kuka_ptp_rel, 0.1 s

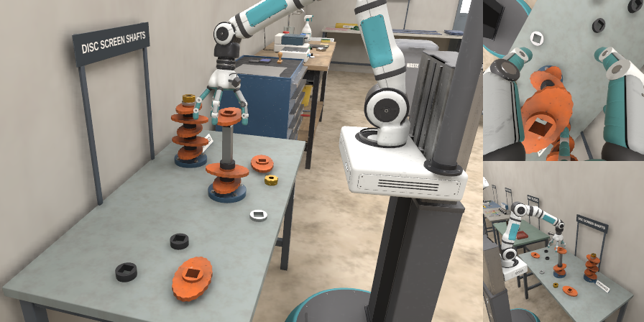R joints 10 13 108 12 60 8, 546 -40 311, 3 18 -98, 91 -41 -5, 151, tips 0 -83 147, 79 -26 147, 49 67 146, -48 70 146, -82 -30 145. Torso joints 687. Base. Camera 332 1154 703, 11 -91 -41, -99 -13 2

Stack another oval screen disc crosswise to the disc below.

PTP_REL {A1 -0.01, A2 0.57, A3 0.53, A4 0.15, A5 -1.07, A6 -0.28}
GRIP(136.0)
SET_ring({ring_x -0.1, ring_y -1.0, ring_z -0.5})
SET_little({little_x 0.3, little_y 1.1, little_z 0.0})
